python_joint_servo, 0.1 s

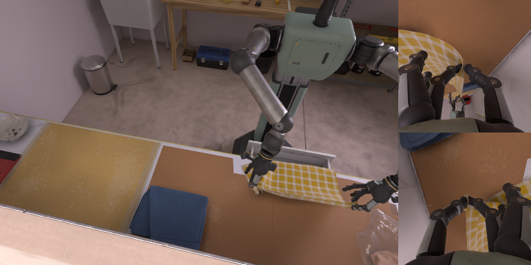R joints 106 16 -124 77 -62 -6 -27, 716 -172 996, 41 -18 -89, -91 -1 -42, 0, tips 0 -2 144, 23 78 145, 0 9 147, -23 77 145. L joints 96 44 -108 72 -48 22 -58, 712 250 998, 29 -44 -85, 95 1 32, 0, tips 0 8 146, 23 -76 146, 0 -8 148, -23 -76 146. Torso joints 787. Base. Camera 1230 -285 1979, -59 -14 -79, -23 97 1
right.servo_j([1.852, 0.282, -2.157, 1.348, -1.089, -0.098, -0.469])
right.gripper.move(0.000)
right.move_thumb(0.000, -0.002, 0.144)
right.move_index(0.023, 0.078, 0.145)
right.move_middle(0.000, 0.009, 0.147)
right.move_ring(-0.023, 0.077, 0.145)
left.servo_j([1.675, 0.771, -1.889, 1.260, -0.832, 0.379, -1.004])
left.gripper.move(0.000)
left.move_thumb(0.000, 0.008, 0.146)
left.move_index(0.023, -0.076, 0.146)
left.move_middle(0.000, -0.008, 0.148)
left.move_ring(-0.023, -0.076, 0.146)
torso.move(0.787)
base.move(0.000, 0.000, 0.000)

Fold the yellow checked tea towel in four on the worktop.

right.servo_j([1.845, 0.277, -2.158, 1.318, -1.073, -0.098, -0.487])
right.move_thumb(0.000, 0.020, 0.131)
right.move_middle(0.000, -0.028, 0.122)
right.move_ring(-0.023, 0.078, 0.145)
left.servo_j([1.672, 0.755, -1.888, 1.232, -0.825, 0.374, -1.007])
left.move_thumb(0.000, -0.007, 0.138)
left.move_index(0.023, -0.077, 0.146)
left.move_middle(0.000, 0.016, 0.135)
left.move_ring(-0.023, -0.077, 0.146)
